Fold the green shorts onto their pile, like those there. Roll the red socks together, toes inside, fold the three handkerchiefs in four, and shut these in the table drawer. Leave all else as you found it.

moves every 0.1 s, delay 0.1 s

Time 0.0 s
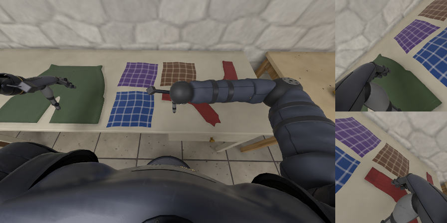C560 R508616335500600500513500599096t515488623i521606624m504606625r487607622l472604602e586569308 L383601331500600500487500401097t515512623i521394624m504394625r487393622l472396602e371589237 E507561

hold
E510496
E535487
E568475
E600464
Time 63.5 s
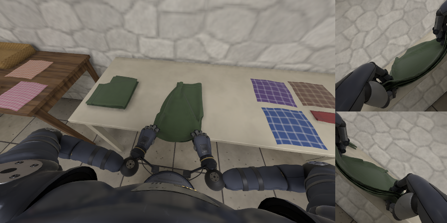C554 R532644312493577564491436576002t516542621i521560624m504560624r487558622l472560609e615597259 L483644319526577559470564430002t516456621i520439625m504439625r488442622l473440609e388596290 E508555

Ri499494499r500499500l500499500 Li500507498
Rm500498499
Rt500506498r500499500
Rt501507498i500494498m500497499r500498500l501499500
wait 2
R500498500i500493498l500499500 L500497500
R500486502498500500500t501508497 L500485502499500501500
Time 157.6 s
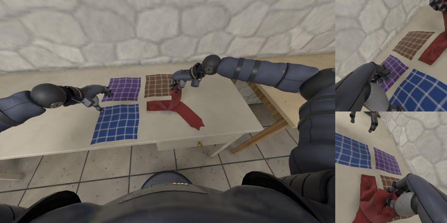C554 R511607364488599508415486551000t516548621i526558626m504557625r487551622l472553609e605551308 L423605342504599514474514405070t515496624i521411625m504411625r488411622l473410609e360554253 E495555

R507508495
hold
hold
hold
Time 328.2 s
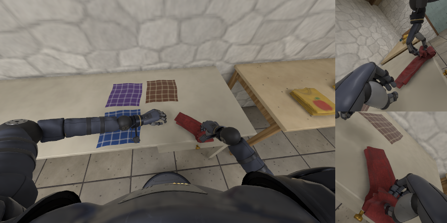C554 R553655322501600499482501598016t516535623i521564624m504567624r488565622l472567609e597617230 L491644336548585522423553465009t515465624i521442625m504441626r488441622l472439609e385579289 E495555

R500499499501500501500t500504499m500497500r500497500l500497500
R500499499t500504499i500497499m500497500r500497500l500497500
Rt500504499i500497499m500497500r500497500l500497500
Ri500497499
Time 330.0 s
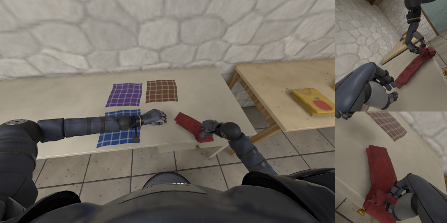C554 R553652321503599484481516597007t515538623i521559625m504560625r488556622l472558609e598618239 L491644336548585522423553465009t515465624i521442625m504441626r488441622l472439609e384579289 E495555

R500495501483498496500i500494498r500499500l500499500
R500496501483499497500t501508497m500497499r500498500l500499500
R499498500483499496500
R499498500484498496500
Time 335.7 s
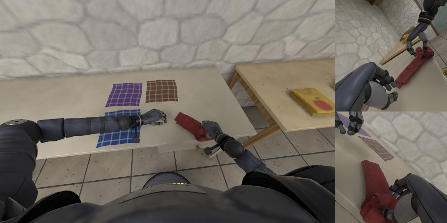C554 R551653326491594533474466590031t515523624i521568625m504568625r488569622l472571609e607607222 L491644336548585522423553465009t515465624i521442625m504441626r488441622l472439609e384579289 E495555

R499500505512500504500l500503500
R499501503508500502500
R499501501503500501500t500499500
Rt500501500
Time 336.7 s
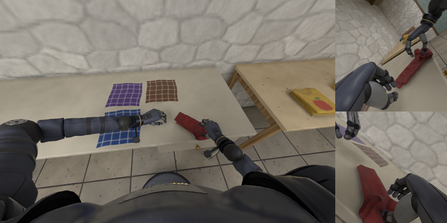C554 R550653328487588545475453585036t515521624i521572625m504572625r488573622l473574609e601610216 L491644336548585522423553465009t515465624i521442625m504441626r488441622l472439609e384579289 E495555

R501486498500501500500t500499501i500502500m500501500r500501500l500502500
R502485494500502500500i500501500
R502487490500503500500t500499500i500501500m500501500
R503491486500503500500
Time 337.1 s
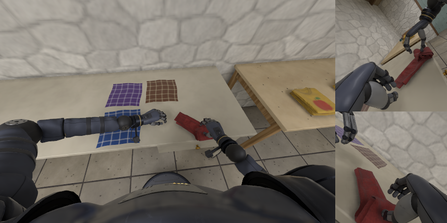C554 R551647326488589545478454586038t515520625i521573625m504573625r488574622l473576609e601608213 L491644336548585522423553465009t515465624i521442625m504441626r488441622l472439609e384579289 E495555

R504495484500503500500t500498499i500502500m500502500r500502500l500502500
R504499483502504500500
R504503483504504500500t500497500i500503500m500503500r500503500l500503500
R503508485506503501500t500497500i500503500m500503500r500503500l500503500
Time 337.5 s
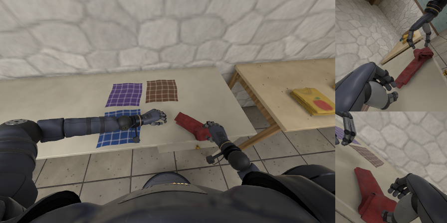C554 R553646319490587548482451585043t515518624i521576625m504575625r488576622l472578609e594606202 L491644336548585522423553465009t515465624i521442625m504441626r488441622l472439609e384579289 E495555

R502513489508502502500t500497500i500503500m500504500r500504500l500503500
R501517493507502501500
R501519496505501501500
R500519498504501501500
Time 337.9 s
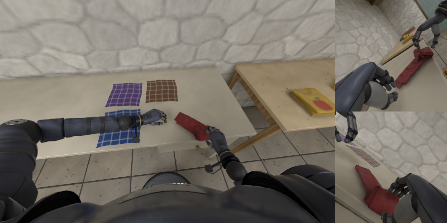C554 R554653315490582556485443581049t514515624i521578625m504579625r488579622l472581609e583607194 L491644336548585522423553465009t515465624i521442625m504441626r488441622l472439609e385579289 E495555

R500518499503501501500m500499500
R500518500503501500500
R500517500503501500500t501502500i500497500m500497500r500497500l500497500
R499512499507501501500t501505500i500498500m500499500r500494500l500494500
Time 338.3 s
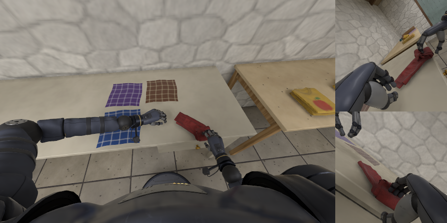C554 R553660315490579561487438578048t515516624i521578625m504578625r488579622l472580609e574611194 L491644336548585522423553465009t515465624i521442625m504441626r488441622l472439609e384579289 E495555

R499506498511501502500t500503500i500497500m500497500r500497500l500498500
R499504497513501503500i500498500m501499500r500495499l500496500
R499503497514501503500t500505500i500495500m501497500r500495499
R499503497514501502500t500504500i500495500m500495500l500496500
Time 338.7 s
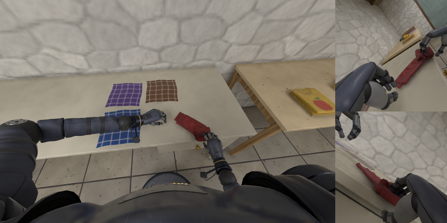C554 R553662315489565575490424565042t515520624i521576626m504577625r488573621l472575609e563613194 L491644336548585522423553465009t515465624i521442625m504441626r488441622l472439609e385579289 E495555

R499502497513502502500t500504500i500494500r500495500l500496500
R499501498510502502500t500503500i500494500m500495500
R499500499506502501500t500504500i500494500m500495500r500495500l500495500
R499499499503501500500i500494500m500495500r500496500
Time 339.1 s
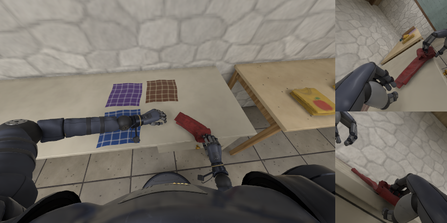C554 R552662314490553584494415553031t515524624i521570626m504571626r488569622l472570609e555615195 L491644336548585522423553465009t515465624i521442625m504441626r488441622l472439609e385579289 E495555

R499499499501501500500t500504500m500494500e501499499
R500499499t500502500i500496499m500499500r500495500l500496500e503499499
Rt500507498i500494498m500497499r500495500l500495500e501500500
Rt500501499i500496499m500498499l500497500
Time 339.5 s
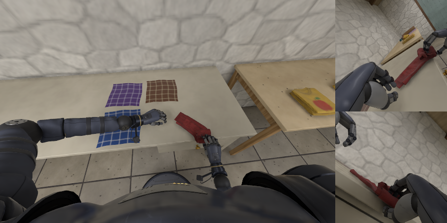C554 R552661314490552585494415552023t515529624i521566625m504568626r487564622l472565609e555615195 L491644336548585522423553465009t515465624i521442625m504441626r488441622l472439609e384579289 E495555

Rt500504499i500496499m500497499r500496500l500497500
Rt501506499i499494499m500497499
Rt501508498m500497499
R500501500i500494499
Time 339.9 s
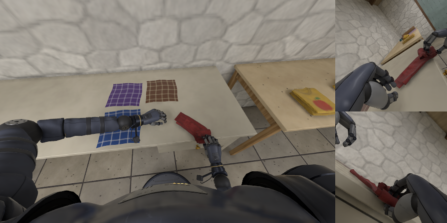C554 R552661314490552585494415552014t516535622i521563625m504566625r487562622l472562609e555615195 L491644336548585522423553465009t515465624i521442625m504441626r488441622l472439609e384579289 E495555

Rt500503500m500497500r500497499
Rt500500501i500496499m500498500l501499500
R500500500498500500500t500503499i499494498m500497499r500497499
R500498500496500500500t500506498i499493498m500496499r500496499l500498500
R500497500493500499500t500508498i500492498m500496499
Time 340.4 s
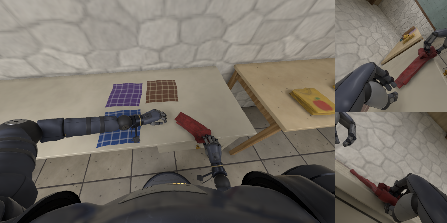C554 R552661314491553584494415553012t516536623i521562625m504564625r487561622l473561609e556615194 L491644336548585522423553465009t515465624i521442625m504441626r488441622l472439609e385579289 E495555

R500496500491500499500
R500497500493500499500t501507498m501497499
R500498499t501507498i499493498m501496499r500498500l500499500
R500499499499500500500
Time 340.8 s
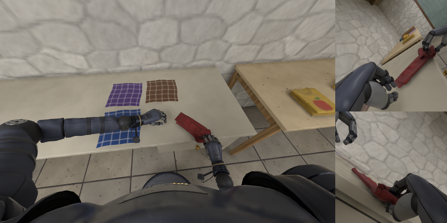C554 R552659314491562578493421561009t516538622i521561625m504563625r487558622l472560609e558613192 L491644336548585522423553465009t515465624i521442625m504441626r488441622l472439609e384579289 E495555

hold
Rt501508498i500492498r501498500l500499500
Rm500497499
Rm500496499
Rt500508497i500491497r500497499l501499500
Rt500509497m500495499
R500499501498500500500l500499500
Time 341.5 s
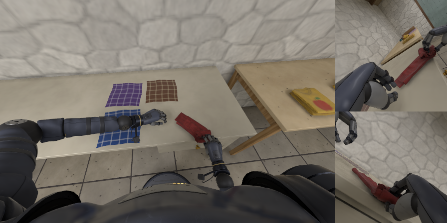C554 R552659314491562578493421561008t516538623i521560625m504561625r488557622l472558609e558612192 L491644336548585522423553465009t515465624i521442625m504441626r488441622l472439609e384579289 E495555

R499495501492499499500l500499500
R497491500486497498500
R496488500483496497500
R496488500483497497500
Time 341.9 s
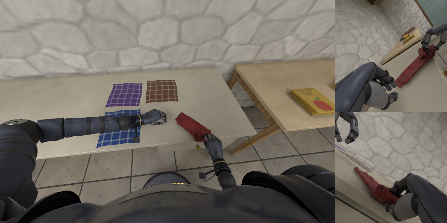C554 R551657314491573568490431572007t516538623i521560625m504560625r488555622l473557609e569609191 L491644336548585522423553465009t515465624i521442625m504441626r488441622l472439609e385579289 E495555

R495489501483497497500r500499500
R495490501483497497500
R495490500483497497500
R495490500483496496500
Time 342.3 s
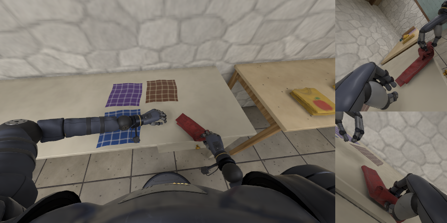C554 R549653313491588547483452586007t516538623i521559625m504559625r487555622l473556609e587607198 L491644336548585522423553465009t515465624i521442625m504441626r488441622l472439609e384579289 E495555

R494491499483496496500l500499500
R494492500483497496500
R495493500483497496500i499492498r500499500
R495494500483496496500
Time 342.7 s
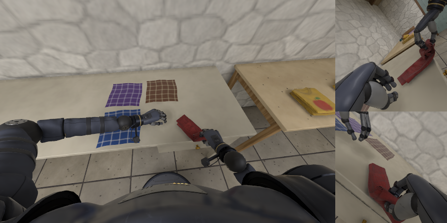C554 R547649312495597523477477594007t516537623i521559625m504559625r487555622l472556609e600609213 L491644336548585522423553465009t515465624i521442625m504441626r488441622l472439609e384579289 E495555

R495496501483496495500t500510497m500497499
R496497502483496494500i500491498
R497499502484496494500i500491497m500497499r500499500
R497499502484496494500t501512496m500496499l500499500
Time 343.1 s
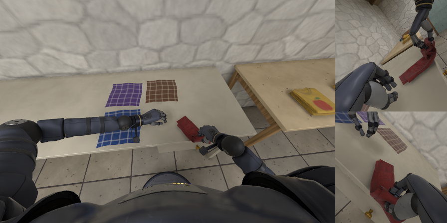C554 R545648312502600498470503595007t516537624i521558626m504559625r487554622l472555609e603613231 L491644336548585522423553465009t515465624i521442625m504441626r488441622l472439609e384579289 E495555

R497499503484496494500r500498500
R496500504484496494500
R496501505484496494500
R497500505484496493500
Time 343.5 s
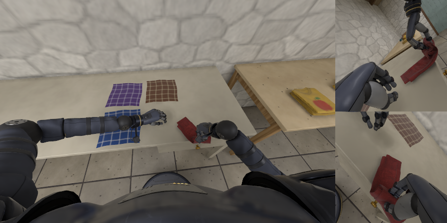C554 R544648312511596475466528590006t516536624i522557625m504558625r487552622l472555609e599617249 L491644336548585522423553465009t515465624i521442625m504441626r488441622l472439609e384579289 E495555

R497500505484496493500
R497501505484496494500e490499538
R497501505484496494500e494493539
R499500506485496494500e496491535
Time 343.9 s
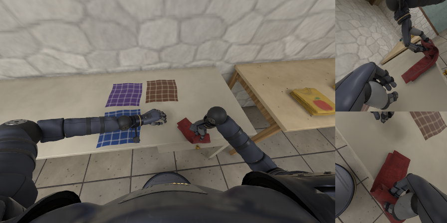C554 R543648313521587456465549580006t516536624i522557625m504558625r487552622l472555609e595618262 L491644336548585522423553465009t515465624i521442625m504441626r488441622l472439609e384579289 E495555

R499500504e497494520
hold
R500500499500500500500
hold
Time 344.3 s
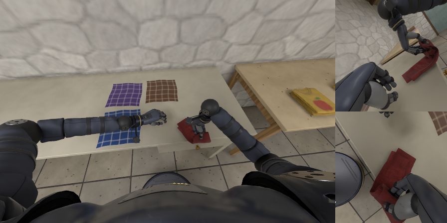C554 R543648314527579445465561571006t516536624i522557625m504557625r487552622l472555609e594616271 L491644336548585522423553465009t515465624i521442625m504441626r488441622l472439609e385579289 E495555

hold
hold
hold
R497503503498498499500
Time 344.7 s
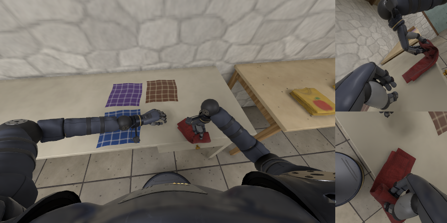C554 R543648314527579445465561571006t516536624i522557625m504557625r487552622l472555609e594616271 L491644336548585522423553465009t515465624i521442625m504441626r488441622l472439609e384579289 E495555

R494505507497495498500e495497515
R492506509496494498500e495494519
R492506510496495498500e495494518
R493506509499496499500e496495514
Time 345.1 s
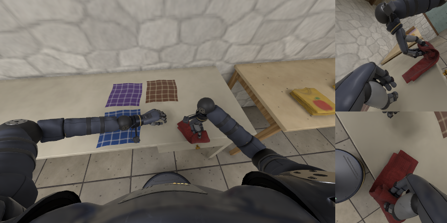C554 R541650317533575443462566565006t516536624i522557625m504557625r487552622l472555609e592614278 L491644336548585522423553465009t515465624i521442625m504441626r488441622l472439609e385579289 E495555

R493504509501496501500e499496511
R494503509502496502500e500495509
R494503509502497501500e500495508
R496502505501498501500
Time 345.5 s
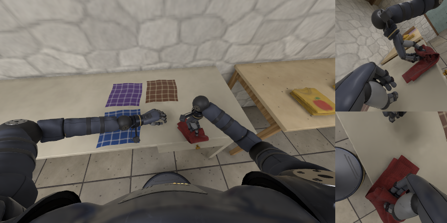C554 R538651322536576446458565563006t516536624i522557625m504557625r487552622l472555609e591612283 L491644336548585522423553465009t515465624i521442625m504441626r488441622l472439609e384579289 E495555

hold
R500500500
hold
hold
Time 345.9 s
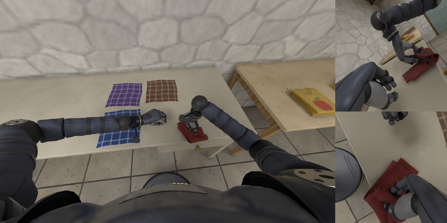C554 R537652323536577447457564563006t516536624i522557625m504558625r487552622l472555609e591612283 L491644336548585522423553465009t515465624i521442625m504441626r488441622l472439609e384579289 E495555

hold
hold
R500500499507500504500
R501500499513500509500
R502500499515500511500
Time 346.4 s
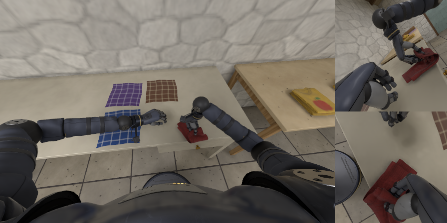C554 R537652323531584455453555569006t517537624i522557625m504558625r487552622l472555609e595611279 L491644336548585521423553465009t515465624i521442625m504441626r488441622l472439609e385579289 E495555

R501500499515500511500
R500500499515500510500i499491497
R501501499515500510500
R501501498515500511500t500512496
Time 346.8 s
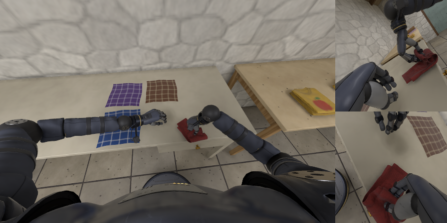C554 R537653323517595475446530579006t517537624i521558626m504558625r487552622l472555609e604610267 L491644336548585522423553465009t515465624i521442625m504441626r488441622l472439609e385579289 E495555

R501501498515500511500
R501501498515501511500
R501501498515501511500l500499500
R501501498515500510500
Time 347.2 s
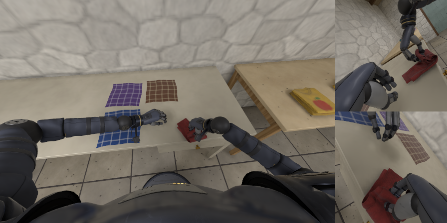C554 R537653323501600498444502583006t517537623i521558626m504558625r487552622l472554609e611607253 L491644336548585522423553465009t515465624i521442625m504441626r488441622l472439609e384579289 E495555

R501501498515500510500
R501501498513500509500
R501501498510500506500
R501501500507500504500t500508498i499493498m500498499r500501500l500502500
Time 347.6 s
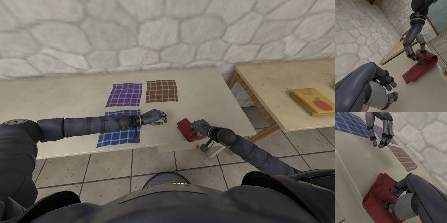C554 R537653323489598517445480581006t517538623i521559626m504558625r487552622l472554609e614604242 L491644336548585522423553465009t515465624i521442625m504441626r488441622l472439609e384579289 E495555

R500500501504500504500t499500500i499499499m500501500r500507500l500506500
R499500501503500503500t498495501i500502499m500503500r500507499l500507500
R499500502503500502500t498494501i500503499m500504500r500508500l500506500
R498500502t499492501i500505500m500505500r500507500l500507500
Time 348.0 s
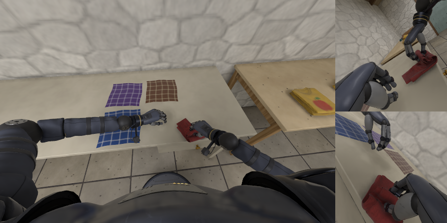C554 R536653324485596522446473580013t515533624i521561625m504561625r487560621l472561609e614604239 L491644336548585522423553465009t515465624i521442625m504441626r488441622l472439609e384579289 E495555

R498500502501500501500t499493500l500506500
R498499503501500501500t499492500i500504500m500504500r500505500l500507500
R498499504501500501500t499493500
R497499504503500502500t500492500i500503500m500504500r500504500l500505500
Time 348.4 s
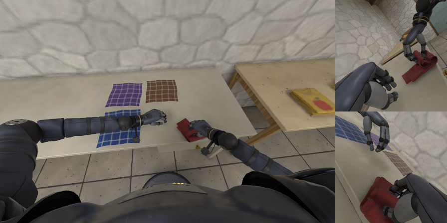C554 R535653325483596524446471579026t515526624i521566625m504566625r487567622l472569609e614605239 L491644336548585522423553465009t515465624i521442625m504441626r488441622l472439609e384579289 E495555

R497499504505500503500t500493499i500504500m500504500r500504500l500504500
R497499504508500505500t500493499i500504500m500504500r500504500l500504500
R498499503511500508500t500494499i500504500m500504500r500504500l500504500
R499496502510501507500t500496500i500503500r500503500
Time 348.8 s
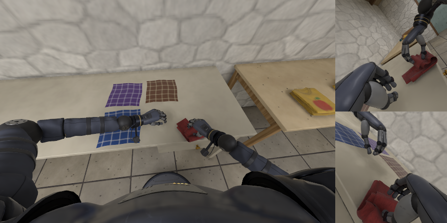C554 R534652327476591535449458575039t515517623i521571625m504571625r487572622l472574609e611606235 L491644336548585522423553465009t515465624i521442625m504441626r488441622l472439609e384579289 E495555

R499493501506502504500
R499489501503503502500t500500501
R500488500501503500500t500502501
R501487500500503500500t501504501
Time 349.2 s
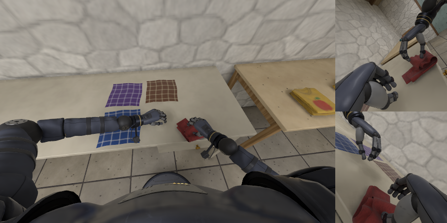C554 R534648328474588541453452574042t514516624i521573625m504573625r487573622l472575609e609608230 L491644336548585522423553465009t515465624i521442625m504441626r488441622l472439609e384579289 E495555

R501487499500503500500t501504500
R501492499t500503500
R500498500500501500500
hold
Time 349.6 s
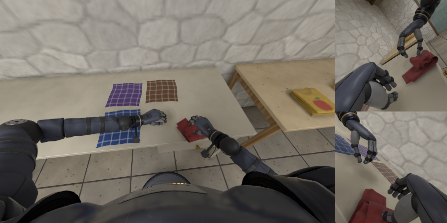C554 R534644328476588541456452576038t515520624i521573625m504573625r487573622l472575609e608608228 L491644336548585522423553465009t515465624i521442625m504441626r488441622l472439609e384579289 E495555

hold
hold
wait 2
R503499493500504500500 L499500500
R505500487500507500500i500501500m500501500r500501500l500501500 L497500499
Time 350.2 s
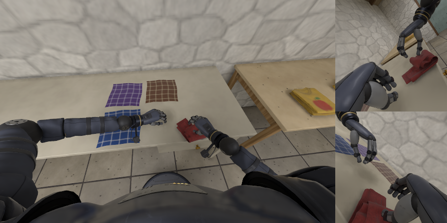C554 R534644327477588542457452577038t515520624i521573625m504573625r487573622l472575609e606609225 L491644336548585521423553465009t515465624i521442625m504441626r488441622l472439609e384579289 E495555

R506500484500508500500 L496499498
R507500484500508500500t500499500i500501500r500501500l500501500 L495499498
R507501485500508500500 L495500499
R507503486501508500500t500497500i500503500m500503500r500503500l500503500 L495500500
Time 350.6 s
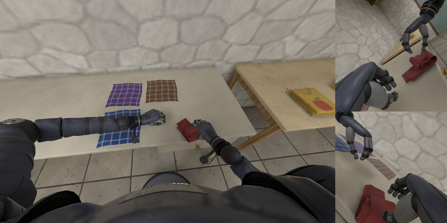C554 R538644320481588545467452581039t515520624i521574625m504574625r487574622l472576609e598610212 L489644335548585522423553465009t515465624i521442625m504441626r488441622l472439609e383577289 E495555

R506506486503507501500 L495500499
R505509487506506502500t500497500i500503500m500504500r500503500l500504500 L494500498
R504513489507505502500t500497500i500503500r500503500 L494500498
R503515492507505502500t500497500i500503500m500503500r500503500l500503500 L494500498
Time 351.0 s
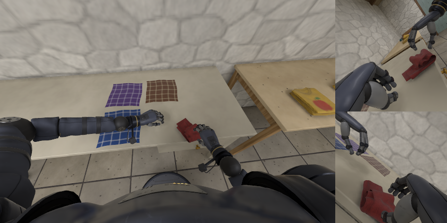C554 R540648315484584553476445580047t515516624i521578625m504578626r487578622l472580609e586609198 L486644335548585522423553465009t515465624i521442625m504441626r488441622l472439609e382575289 E495555

R502516495506503501500 L493500498
R501517498505502501500 L493500499
R500518499504501501500 L493500499
R500517500503501501500 L493500498
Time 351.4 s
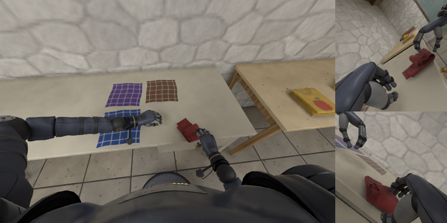C554 R540655314485579560480438576050t515515624i521580625m503580626r487580622l472582610e576610194 L483644334548585522423553465009t515465624i521442625m504441626r488441622l472439609e381573289 E495555

R500516500503501501500 L493500498
R499515499503501501500t500501500m501499500r500497500l501497500 L493500498
R499511498506501501500t501506500i500497500m501498500r500494500l501494500 L493500498
R500506498509501502500t500504500m500496500r500497500l500498500 L493500498
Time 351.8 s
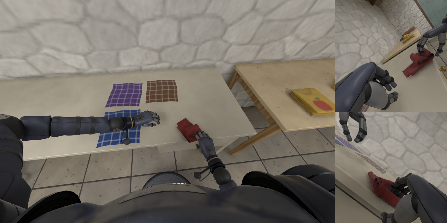C554 R540661314484574565482433572048t515516624i521580625m504580626r487577622l473579610e570612194 L480644333548585522423553465009t515465624i521442625m504441626r488441622l472439609e379571288 E495555

R500503498510501503500t500503500i500498500m500499500r500496500l500497500 L494500498
R500503498511501503500t500507499i500495500m500497499r500496500l500497500 L494500498
R500503498512502503500t500502500m500495500r500497500 L494500498
R499503498512503503500t500503500i500495500m500495500r500497500l500497500 L494500499
